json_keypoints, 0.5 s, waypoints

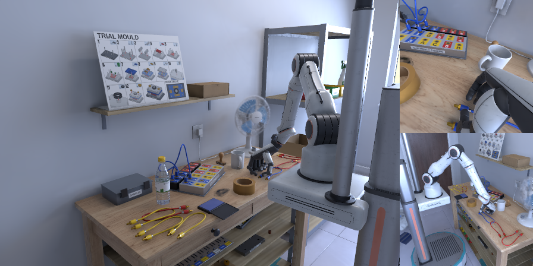R 467 -247 2, -21 36 -91, 98 7 -20, 12, tips 24 42 155, 25 89 155, 9 62 106, -14 57 94, -30 55 85. Base. Camera -311 1085 641, 65 -71 -25, -74 -67 0
{"arm": {"points": [492.3, -290.0, 110.7, 451.7, -247.8, 4.8, 483.1, -245.6, -1.5], "thumb": [24.0, 42.0, 154.6], "index": [24.9, 89.1, 155.4], "middle": [9.1, 61.6, 105.5], "ring": [-14.1, 57.1, 93.9], "little": [-30.1, 55.2, 84.7]}, "base": [0.0, 0.0, 0.000]}

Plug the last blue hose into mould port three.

{"arm": {"points": [488.9, -291.3, 109.0, 460.5, -246.0, 0.2, 494.3, -245.8, -3.2], "thumb": [24.0, 42.0, 154.7], "index": [23.9, 93.0, 157.2], "middle": [9.1, 61.7, 105.6], "ring": [-14.4, 57.2, 94.1], "little": [-29.6, 55.3, 84.8]}}
